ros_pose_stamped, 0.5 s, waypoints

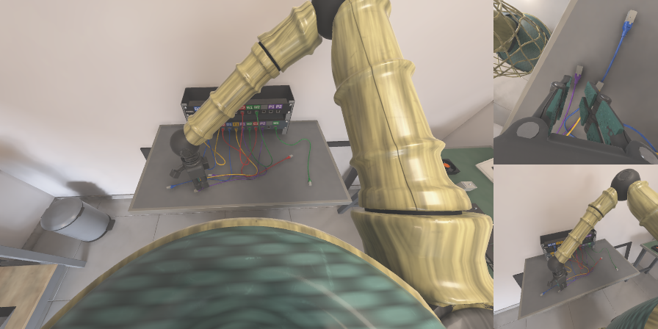R 496 165 57, 0 0 -100, 95 30 1, 27. Base. Head -3 54. Camera 124 -4 675, 59 -3 -81, -5 -100 0
pose: {position: {x: 0.4957, y: 0.1652, z: 0.0571}, orientation: {x: 0.592, y: 0.806, z: 0.002, w: 0.001}}
gripper: {position: 0.0265}
base: {forward: 0.0000, left: 0.0000, turn_left: 0.000}
head: {pan: -0.048, tilt: 0.940}

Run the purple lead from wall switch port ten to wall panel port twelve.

pose: {position: {x: 0.4964, y: 0.1648, z: 0.0482}, orientation: {x: 0.591, y: 0.806, z: 0.003, w: 0.002}}
base: {forward: 0.0001, left: 0.0000, turn_left: 0.000}
